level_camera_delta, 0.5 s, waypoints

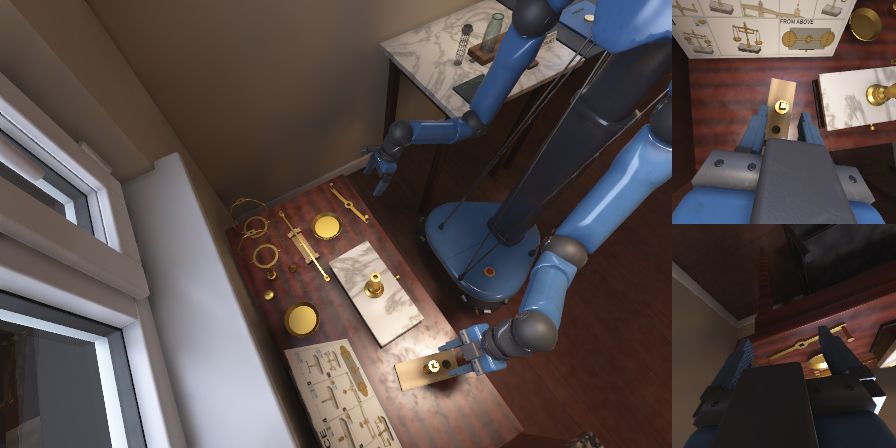R 70 990 713, -36 92 -16, 29 -5 -96, 94. L 216 868 98, -55 83 -13, -24 0 97, 44. Base. Camera 1054, -6 88 48, 100 6 0

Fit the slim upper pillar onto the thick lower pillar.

R500500500 L476550493500500500486 B500500500
